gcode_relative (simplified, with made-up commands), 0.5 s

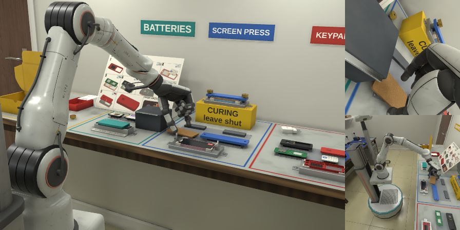R 686 -208 43, -17 -42 -89, 91 -41 2, 44, tips 22 22 177, 21 111 178, 9 62 106, -14 57 94, -31 55 85. Base. Camera -551 -468 463, 93 22 -29, 24 -97 2

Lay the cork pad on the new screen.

G91 G1 X-0.6 Y0.7 Z-16.6 A0.0 B0.0 C0.0 S43.7
